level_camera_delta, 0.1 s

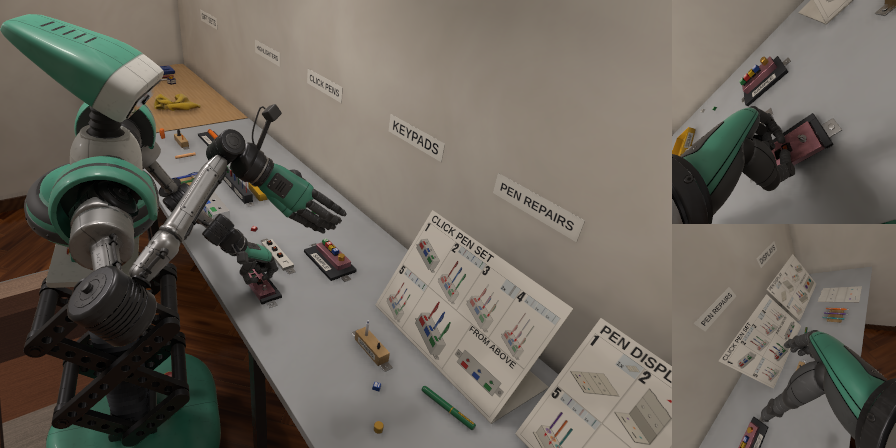R -2 512 883, 50 59 64, 67 20 -71, 96, tips 15 -12 123, 21 106 124, 4 106 125, -13 107 122, -28 104 102. L -160 897 1072, -2 100 0, -84 -2 -54, 3, tips 17 -33 105, 19 -59 107, 6 -43 70, -10 -40 63, -21 -40 56. Base. Camera 919, 3 54 84, 100 -6 0

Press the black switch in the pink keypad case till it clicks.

R499499500500500500500 L500488500500501500511t500507502i499491501m500499502r500500502l500500502 B500500500
